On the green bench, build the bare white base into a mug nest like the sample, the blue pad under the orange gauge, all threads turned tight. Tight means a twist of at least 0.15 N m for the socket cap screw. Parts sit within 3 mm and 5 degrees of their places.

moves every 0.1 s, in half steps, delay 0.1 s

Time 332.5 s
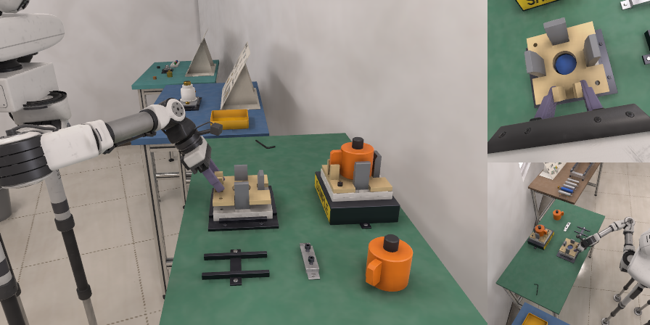C524 R482621487550586500502499400044e399568413

R498516499
R498514499
R498514499
hold
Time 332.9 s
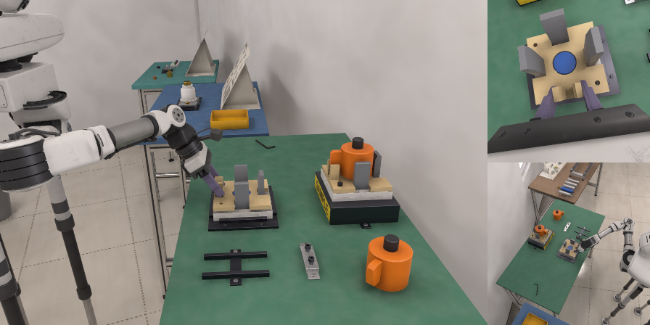C524 R482625487550586500503499400044e400569413

hold
hold
R500504500500500500514
hold
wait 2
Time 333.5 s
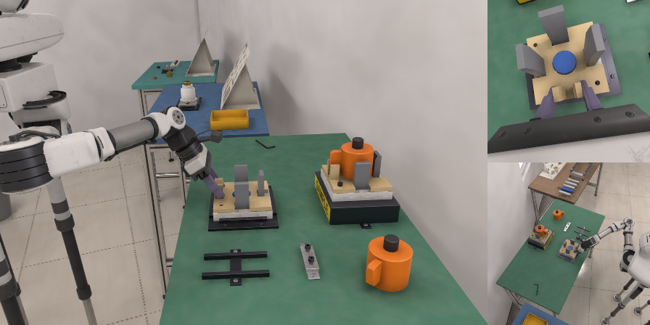C524 R482626487551586500503499400044e400570413

hold
hold
hold
hold
R494480500
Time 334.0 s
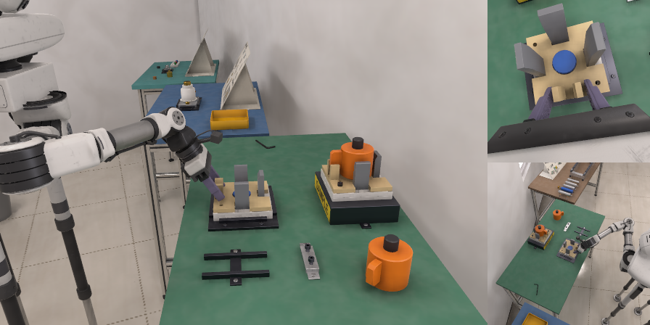C524 R482626487551586500503499400058e400570413

R490460499
R493442496499498502500
R499434489500494506496
R518430470499488510500
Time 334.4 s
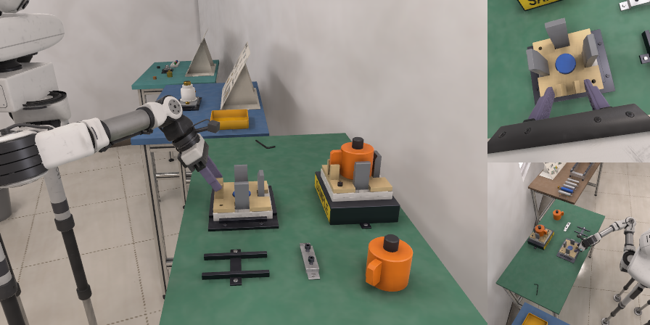C524 R481619486550586501503499400058e398567413

R535436450500484515490
R551456432499480516500
R563478424496480518493
R566496420496480518500
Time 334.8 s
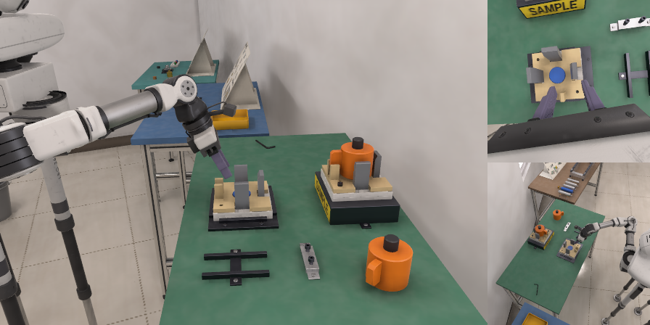C524 R487606477541591505515499401048e396563413

R566506420495480515494
R564514420495480515500
R564520418495480515494
R566526420493480515500
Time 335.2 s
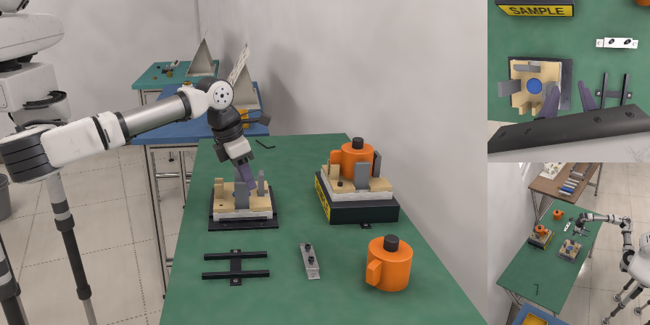C524 R502607458527596509531500405029e404566415

R566530420491480516497
R563532422491480516500
R561538421491480514500
R561544423491480514500
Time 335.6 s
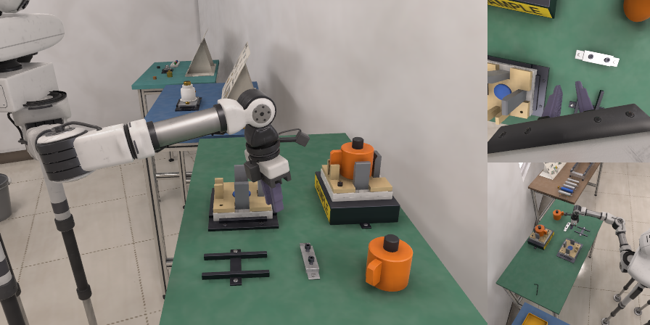C524 R514612444516598508543500410026e417569421

R560546425489480513500
R555550434489480513500
R548552442490482511500
R532548458491486510500
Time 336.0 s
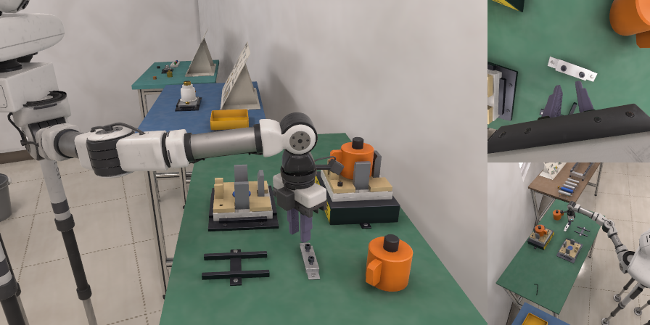C524 R527621429505600505556501417026e434574434

R519540475492490506500
R508526488493494502500
hold
hold
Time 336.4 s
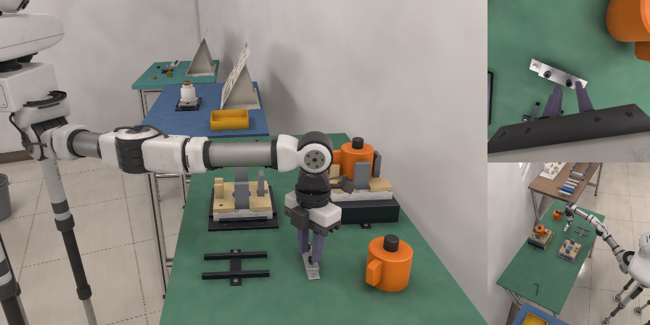C524 R531629422500600500563500422026e444578445

hold
hold
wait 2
R504508501
R508514502
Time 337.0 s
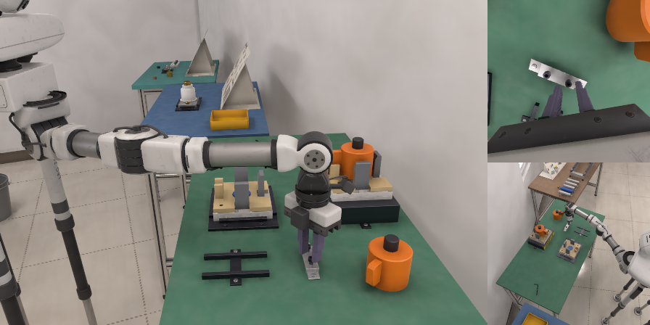C524 R531629422500600500563500422026e444578445

R505518504
R502516501
R500510500
hold
